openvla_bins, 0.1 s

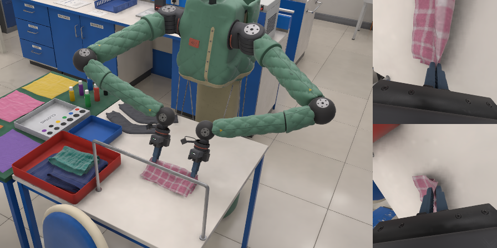R -144 164 1882, -24 95 19, 42 -8 90, 8. L 34 226 1803, -24 95 20, 48 -6 87, 2. Base. Camera 1242, 4 -83 -56

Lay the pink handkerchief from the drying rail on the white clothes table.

132 128 137 129 128 128 13 132 127 137 129 128 128 0 128 128 128
